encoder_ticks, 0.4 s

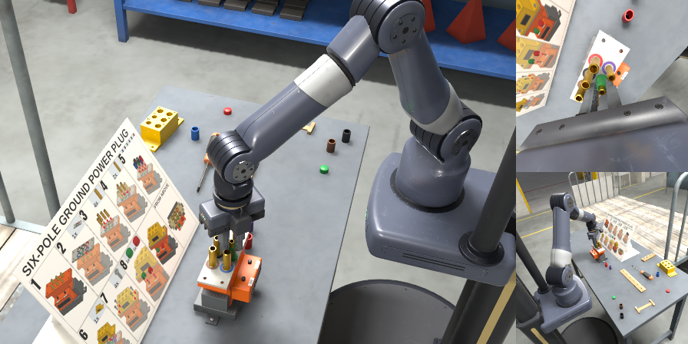R joints -43 40 81 0 59 88, 412 335 969, 0 0 -100, -71 -71 0, 18. Torso joints 542. Base. Camera 187 1100 1893, 17 -72 -68, -96 -27 4
1553,2507,2969,2049,2715,3055,18,542,0,0,2048

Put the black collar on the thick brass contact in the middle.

1554,2508,2971,2049,2713,3055,33,541,0,0,2048
